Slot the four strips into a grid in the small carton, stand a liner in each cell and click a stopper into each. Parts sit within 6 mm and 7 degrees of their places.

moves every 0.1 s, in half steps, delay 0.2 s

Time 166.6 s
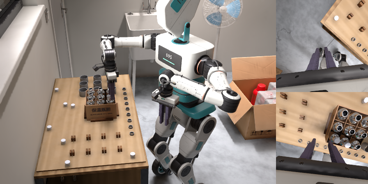C532 R466743621501600500469500595048e452688694 L542742559500600500414500551020e611687530

B500500576
B500500576
B500500574
B500500569
B500500562
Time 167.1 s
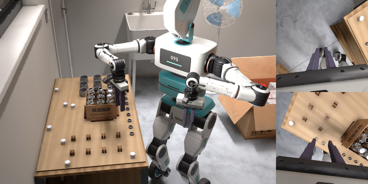C532 R480743594500600501445500584048e448688657 L570742554500600500404500527020e647687546

B500500554
B500500544
B500500533
L498500500 B500500521
R498500502 B500500509
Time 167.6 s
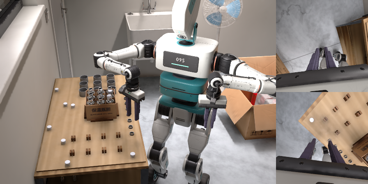C532 R497743576500600501429499571048e452688633 L593742555500600500400500507020e668687561

hold
L498500500
hold
R500500500
hold
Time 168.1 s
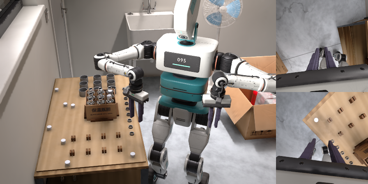C532 R499743574500600501427500569048e452688631 L595742556500600500400500504020e669687562

hold
R486500514
R467500528500502500500
R448498547
R433498561500502500500
R426498568500504500500
